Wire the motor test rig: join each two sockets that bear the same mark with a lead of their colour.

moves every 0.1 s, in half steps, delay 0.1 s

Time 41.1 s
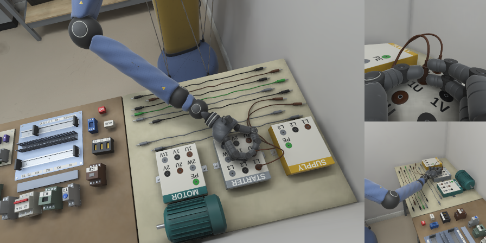C566 R550694306577508436437490423004t500486659i515512659m485512660e396644411

Rt500514491i500489495m500489494
hold
hold
R502510501t500509494i500493497m500493496
R503500499t500502499i500499499m500499499
R503496499t500499500i500501500m500501500
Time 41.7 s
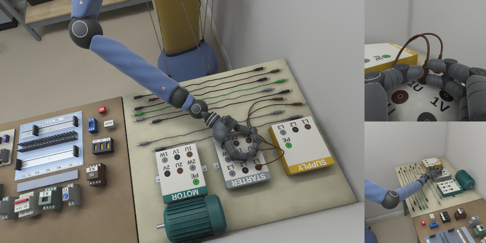C566 R550694306577508436437490423004t500486659i515512659m485512660e396644411

Rt500497500i500503500m500503500
Rt500496500i500504501m500505500
R500496504t500493500i500508501m500508500
R487488516t500492501i500510502m500510501e482492499
R469474531t500495500i500506501m500509501e456484501
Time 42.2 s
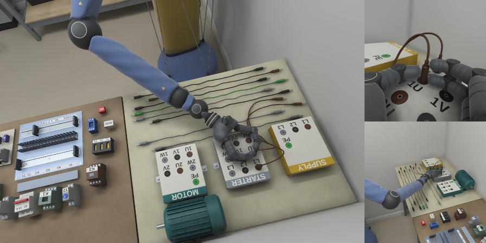C566 R549694306577509436437490423015t500480659i515517659m485517660e395644411

R453446540500498500500m500505500e430468503
R445426547503496504500t500500499m500500499e412452502
R431422551508490514500m500498500e391424499
R423438558515484522500m500498500e385404498
R414452558519480528500e387392502
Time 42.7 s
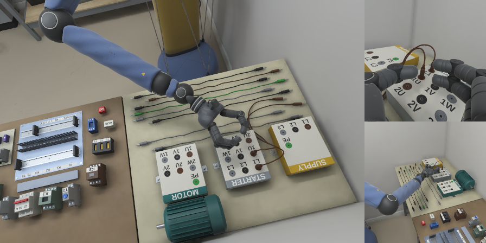C566 R534680317578516440441489420023t500476658i515522660m485523660e374633411

R413468559518478533500e401392505
R413480559519476536500
R413488559520476538500
R414496558519476540500
R416502557518476542500e462416502
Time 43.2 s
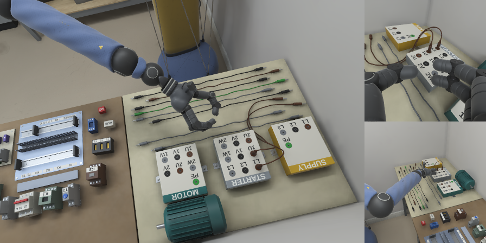C566 R511675333578548459459488409023t500477658i515522660m485522660e349608414

R416506557517476544500e473422499
R416508557517476544500e484430496
R416512557514478544500e492438493
R417514560513478543500e500446491
R418518558512476545500e509454487
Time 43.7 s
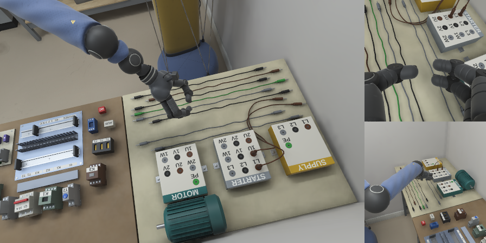C566 R488679348561577480481489402023t500477658i515522660m485522660e341589415

R416522557512476545500e520458481
R418528558511476547500e526464478
R420534559508478548500e528474479
R422540560506478547500e534478475
R424548556505478546500e540484472
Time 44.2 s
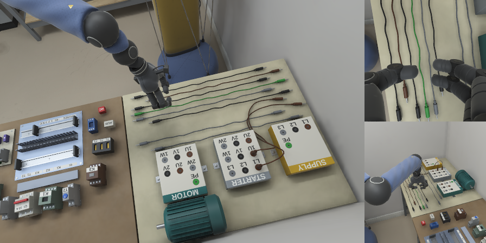C566 R465687363530595495505494400023t500477658i515522660m485522660e343580412

R431552551505480541500
R442552543503482536500
R460550531502488526500
R478544520500494516500
R492526510
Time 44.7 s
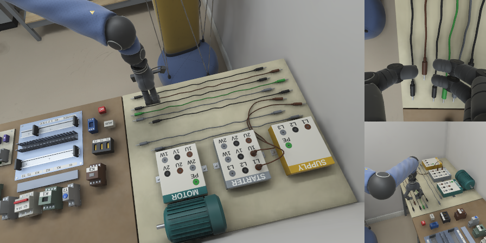C566 R449701373502600500520499402023t500477658i515522660m485522660e350579407

R498506504500498504500
R501498503
hold
Rt500504500i500496500m500496500
R502508501t500501500i500499500m500499500
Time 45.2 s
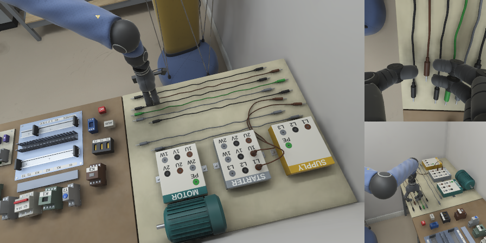C566 R449703374500600500521500402023t500477658i515522660m485522660e353580406

R503520499500498500500t500503499i500498499m500497499
R504528497t500499500i500500501m500499500
R504528497t500501499i500498499m500498499e509512496
R502522501t500502501i500498501m500498501
R501512503t500501500i500499500m500499500
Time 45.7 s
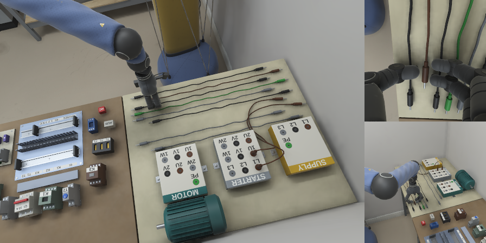C566 R449710373500600500522500402017t500479658i515519660m485519660e354583405

R501506503t500502501i500499501
Rt500501499i500499499m500499499
Rt500503500i500497500m500497500
Rt500504500i500495500m500495500
Rt500504501
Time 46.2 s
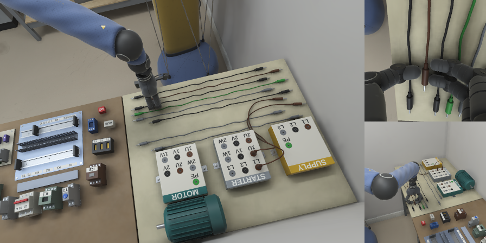C566 R449711373500600500522500402012t500482658i515517660m485516660e355584405

Rt500504500i500495500m500495500
R501500503t500499500i500495500m500500501
Rt500498500i500495500m500501500
Rt500501499i500499499m500498499
Rt500504498i500498498m500496498
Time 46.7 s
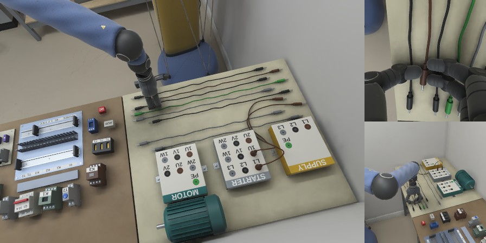C566 R449711373500600500522500402007t500483658i515511660m485514660e355584405

Rt500506498i500497498m500495498
hold
Rt500504499i500498499m500497499
Rt500503499
hold
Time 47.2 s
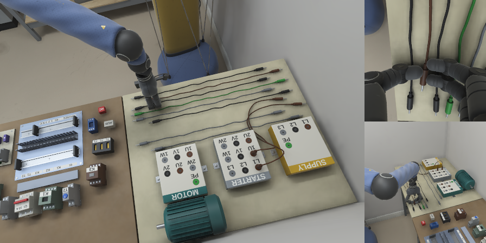C566 R449711373500600500522500402005t500484658i515512660m485513660e355584405

hold
R502476501499500497500
R505452498498502495500
R515424490494508485500
R524408481492516477500e443472533
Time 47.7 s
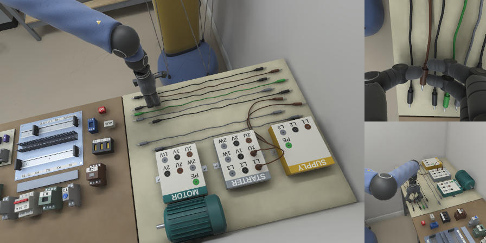C566 R450705372503600499521498402005t500484658i515512660m485513660e353582406

R531406473489522466500e433476543
R540414465488524459500
R549428461487526457500
R561440456487526454500
R572452455487524454500t500504499i500497499m500496499
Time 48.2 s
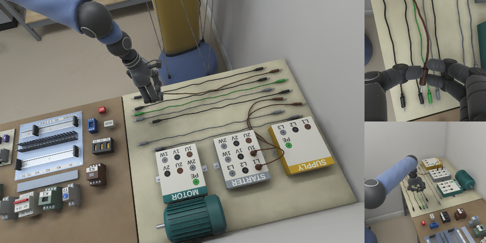C566 R461684363532594485498485401005t500485658i515512660m485512660e337578417

R580460455487524454500
R585468453487524454500t500505498i500496498m500495498e483536518
R589476455487522454500t500506497i500495498e498538508
R594480453486520456500m500494497
R596486454486520456500t500507496i500494497
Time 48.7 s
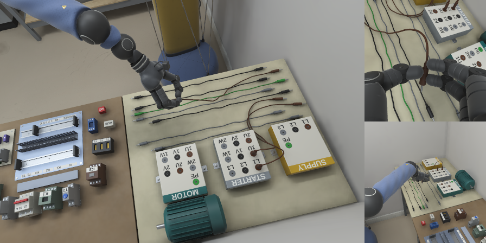C566 R483675350560573467471481406004t500485659i515511660m485512660e333585421

R596490454487518457500
R597494455486518458500t500508496i500493497m500493497
R598496454486516458500e554580481
R602500456486516458500t500509495i500493496m500492496e566586479
R606506453485516460500e580596478
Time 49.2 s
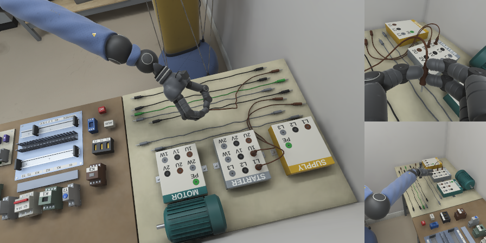C566 R509672337575544451451486414004t500485659i515511660m485512660e343602416

R606512453484514462500e593604480
R605522455483512464500t500510494i500492495m500491495e604608484
R604530456483512468500e614606487
R595540461487510474500t500511494i500490495m500490495e616600493
R581544465491508479500t500512493e608586498
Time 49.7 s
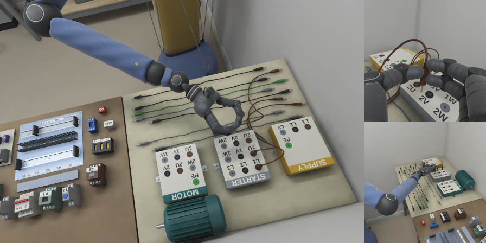C566 R536676323578514439440493421003t500485659i515511660m485512660e367625411

R558544473493506487500e585566503
R539538483495504493500t500513492i500490493m500489494e564546503
R519524494i500489493
R506508501t500514492
Rt500514491m500488494
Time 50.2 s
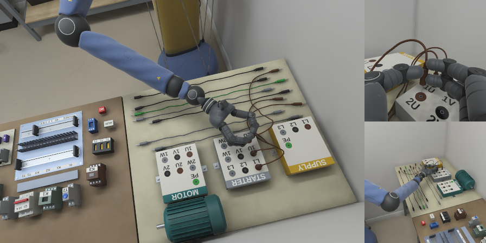C566 R547685317577505437437496423003t500486659i515511660m485511660e386639411

Ri500488493
hold
Rt500515490i500487492m500487493
hold
hold
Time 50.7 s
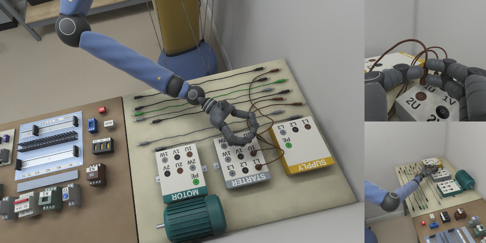C566 R547685317577505436437496423003t500486659i515511660m485511660e386639411

R503504504496500503500t500517489i500486491m500486492
R504510505494500506500
R504514505
R503510504
R501508503t500518487i500485490m500485491
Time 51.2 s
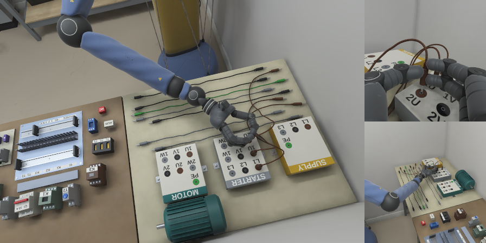C566 R548688318577505436437492423003t500486659i515511660m485511660e387640411

R502504501
R500504504
R496504507
hold
R498500504
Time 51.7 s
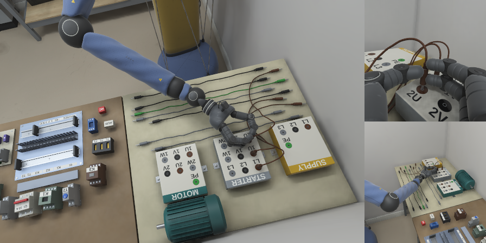C566 R547690318577505436437492423003t500486659i515510660m485511660e387641411

hold
hold
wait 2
R495502504
R494506506t500519487i500485491m500484491
R494510506
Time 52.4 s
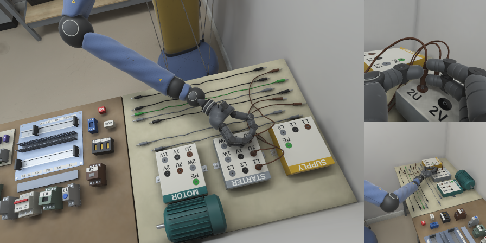C566 R547690318577505436437492423003t500486659i515510660m485511661e387642412

R497510505e504500497
R498510504
R498514504501500503500
R498516504
R498518504
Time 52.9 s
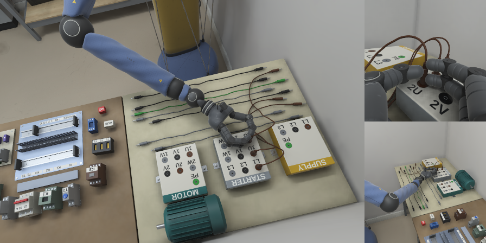C566 R546693319577505436437492423003t500485660i515510659m485511661e387642412

R497518505501500503500
R497522505
hold
hold
R500508504t500510493i500492496m500491495
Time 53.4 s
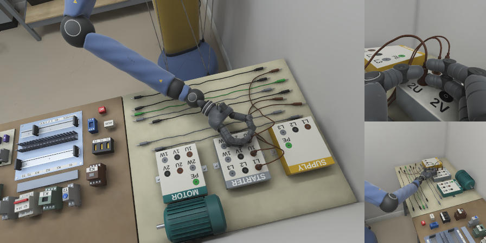C566 R546693319577505436437493423003t500485660i515510659m485511661e388643412

R501498503t500501500i500499500m500499500
R501496503t500498500i500501500m500502500
Rt500497500i500503500m500503500
R501494503t500496500i500504500m500504500
R500490504t500493499i500508500m500508499
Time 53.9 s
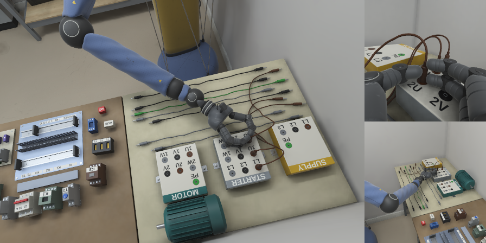C566 R546693319577506436437492423007t500483660i515512659m485513661e387643412

R484484516t500493499i500509500m500508499e482488499
R468474530t500496499e457480504
R449448538501498503500e431464505
R440426542503496506500e411444504
R421420536508490514500t500501500e392412502
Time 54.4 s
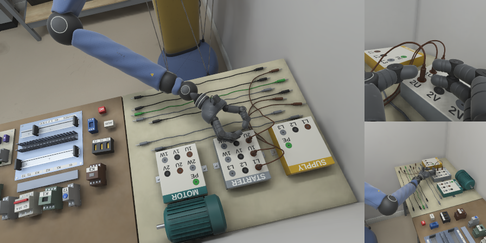C566 R538686324577508436437492423023t500476659i515521660m485521660e378638413

R405432532515484522500e378390506
R394448526518480530500e383376509
R396466527519476536500e399380513
R395478525520476538500e414384515
R398488524519476540500e433396514
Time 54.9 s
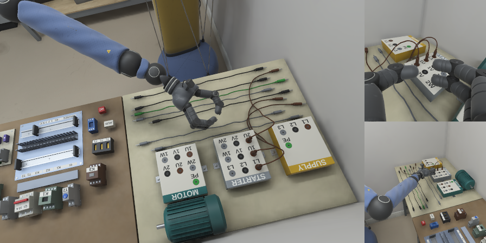C566 R513673332580533450451490414022t500477659i515521660m485522660e349611415

R398494524517474544500e451404510
R398500524518474546500
R401504523518474546500
R405510523517474548500
R409516521513474551500e516438479
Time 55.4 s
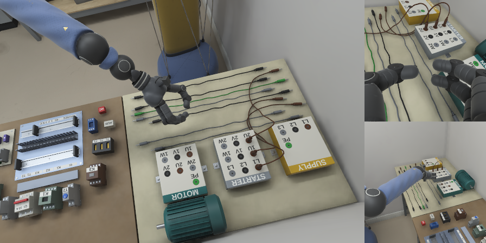C566 R486675339569567474475488404022t500477659i515521660m485522660e337589418

R416522520512474552500e533440468
R422528521511472554500e551448457
R429536521510472556500e565456451
R445548518508470557500e587464441
R457558513506472556500e604470436
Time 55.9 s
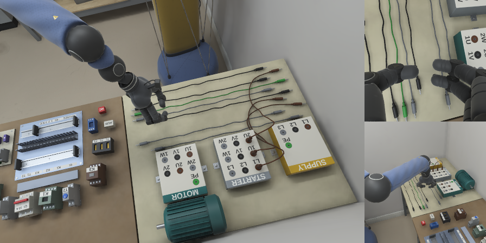C566 R464684345537593493503492400022t500477659i515521660m485522660e343576412

R468566512505474553500
R476566510503478545500
R484562509501484532500
R490550506500490521500
R495528504
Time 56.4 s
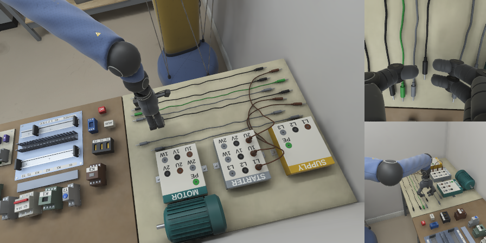C566 R455701347503600500524499403022t500477659i515521660m485522660e365573399

hold
hold
hold
hold
R504504502502500501500t500504500i500496501m500496500
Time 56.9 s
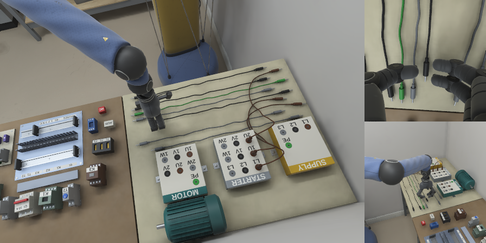C566 R455703347500600500525500403022t500477659i515521660m485522660e369574398

R502514501505500503500t500502499i500499500m500499499
R503522499506500501500t500503498i500498499m500497499
R503524499506500501500t500499500i500499500m500499500
R499522502t500501500i500498500m500498500e517512493
R501518503t500503499i500497499m500497499
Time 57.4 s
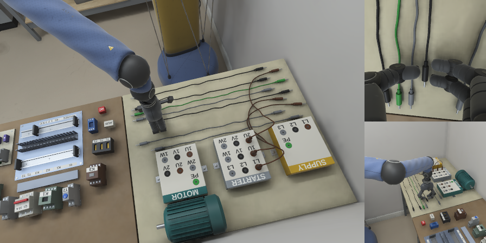C566 R455708346499600505525505403017t500480658i515519660m485519660e372577396

R501510503t500500501i500499500m500499500
R501508503t500502500i500499500m500498500
Rt500499501m500500501
R502500501t500500501i500500501
Rt500503501i500497501m500497501
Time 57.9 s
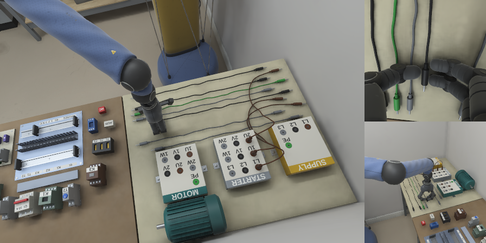C566 R455711346499600505525505403013t500481658i515517659m485517659e374578396

Rt500505501i500496501m500496501
Rt500505500i500495501m500496501
Rt500500499i500495500m500499500
Rt500500499i500499500
Rt500503498i500498499m500498499
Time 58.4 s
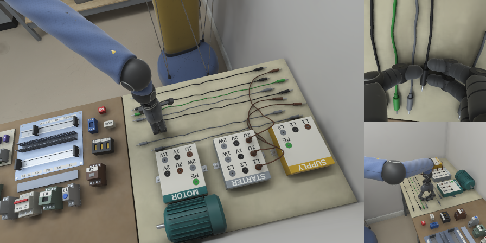C566 R455711346499600505525505403007t500483659i515512660m485514660e374578396

Rt500505497i500497498m500496498
Rt500506497m500495498
hold
hold
R504476502501500498500t500510495i500493496m500493496
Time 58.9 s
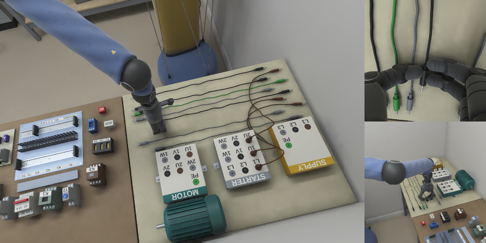C566 R455711346499600505525505403006t500484658i515512659m485513659e374578396

R511452497500502496500t500516491i500488494m500488494
R527424485494508485500t500518489i500486492m500485492
R543414476489516474500t500518489i500485492e450480520
R556414465491522463500t500516490i500487493m500486493e447488521
R567422457495524459500
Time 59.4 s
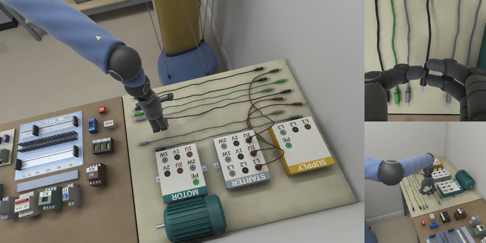C566 R462696342512599500518497402003t500487658i515511659m485512659e367574398

R574436452497524455500t500516490i500486493
R577448451495524454500
R577456451494526453500t500517489i500485492m500484492
R578460449492526452500
R580468450490526451500t500518488i500485491m500483491e477556517
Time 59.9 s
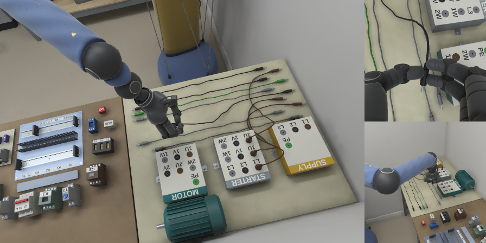C566 R482682328547587489493492401003t500487658i515511660m485512660e358579403

R582474451490526451500
R583480452488526450500
R584484450486526451500
R582488449485526453500e515588510
R582490451482526454500e528590506
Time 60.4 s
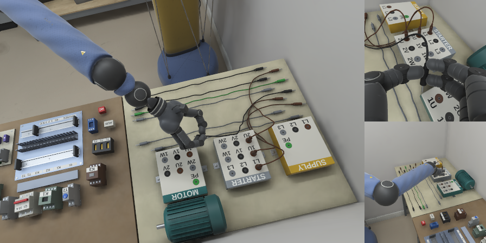C566 R505676314573560469468491406002t500487658i515511660m485512660e356595406

R586496451482526454500e545600504
R586502451481524455500e561610506
R590508449478524456500e582618504
R590520449478524461500e599620506
R582534454480522466500e613616507
